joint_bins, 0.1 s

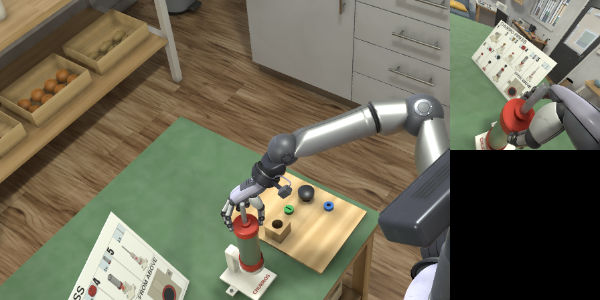R joints 136 56 46 106 -57 -41 14, 505 -118 242, -15 30 -94, 90 43 0, 51, tips 6 8 104, 22 71 106, 6 72 105, -8 35 47. Torso joints 828. Base. Camera 52 589 1401, 38 -56 -73, -89 -44 -12

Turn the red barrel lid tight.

128 128 128 128 128 127 128 119 124 122 128 129 131 128 129 132 128 128 127 129 128 128 128 128
